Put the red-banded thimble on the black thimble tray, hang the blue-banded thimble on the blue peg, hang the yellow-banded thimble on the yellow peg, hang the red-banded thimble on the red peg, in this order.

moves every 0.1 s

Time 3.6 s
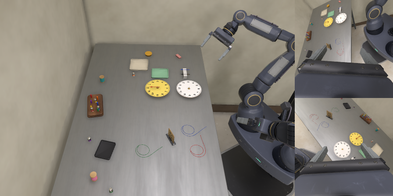C546 R584709536438565457426469559110e687686522 L601701408473567569591542495110e692676384

hold
R500498500 L500498500
R500495500e500495500 L500495500e500495500
R500490500e500490500 L501490500e500490500
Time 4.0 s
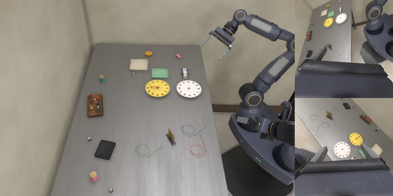C546 R584707536438565457426469559110e687685522 L601700408473567569591542495110e692676384

R501485500e501485500 L501485500e501484500
R501481500e501481500 L501481500e500481500
R501476500e500478500 L500476500e500478500
R500473500e499477500 L500473500e499478500
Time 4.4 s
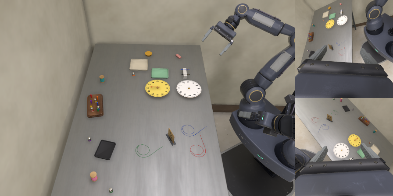C546 R584699536438565457426469559110e687678522 L601691408473567569591542495110e692668384

R500474500e499478500 L501474500e499478500
R500475500e499478500 L501475500e500478500
R501478500e500479500 L501478500e500479500
R501480500e500479500 L500480500e500479500
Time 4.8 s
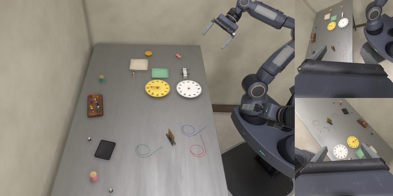C546 R584689536438565457426469559110e686669522 L602681408473567569591542495110e692659384

R501479500e500478500 L500479500e500478500
R500478500e500478500 L500478500e500478500
R500478500e500478500 L501478500e500478500
R500478500e500478500 L501478500e500478500
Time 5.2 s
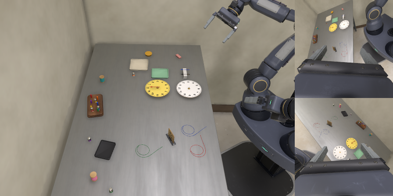C546 R584680536438565457426469559110e686659522 L601672408473567569591542495110e692650384

R501479500e500479500 L501479500e500479500
R501478500e500479500 L500478500e500479500
R501479500e500479500 L500479500e500479500
R500478500e500479500 L500479500e500479500
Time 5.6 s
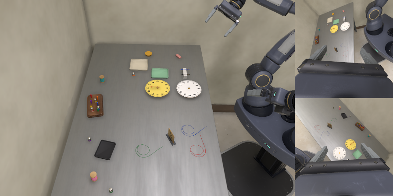C546 R584671536438565457426469559110e686650522 L601663408473567569591542495110e692641384

R500480500e500479500 L501480500e501479500
R501479500e500479500 L501479500e501478500
R501478500e500479500 L501477500e500479500
R501477500e500479500 L500477500e500479500
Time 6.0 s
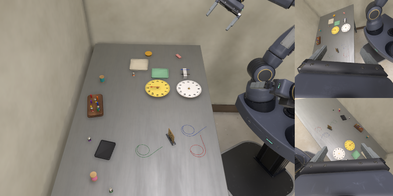C546 R584662536438565457426468559110e686642522 L601654408473567569591542495110e692632384

R500479499e500479500 L500479501e500479500
R500479500e500479500 L500480500e500479500
R500479500e500479500 L501479500e500479500
R501478500e500479500 L501478500e500479500
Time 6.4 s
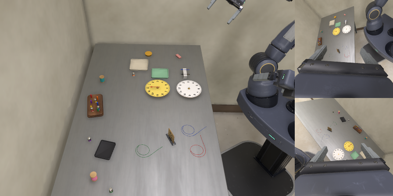C546 R584653536438565457426469559110e686633522 L601645408473567569591542495110e692623384

R501480500e501480500 L501480500e501479500
R501483500e501480500 L501483500e501479500
R500488500e501482500 L501487500e501481500
R500493500e501490500 L500493500e501489500
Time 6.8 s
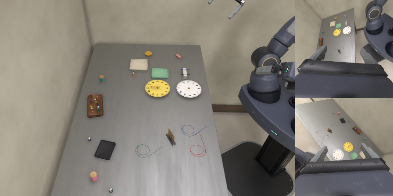C546 R584647536438565457426469559110e687624522 L602639408473567569591542495110e692615384

L500497500
hold
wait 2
R501499500
B504497500
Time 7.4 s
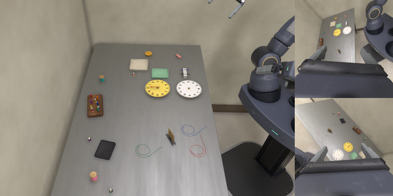C546 R584647536438565457426469559110e687624522 L601639408473567569591542495110e692614384

B513490500
B525482500
B535475499
B543469499
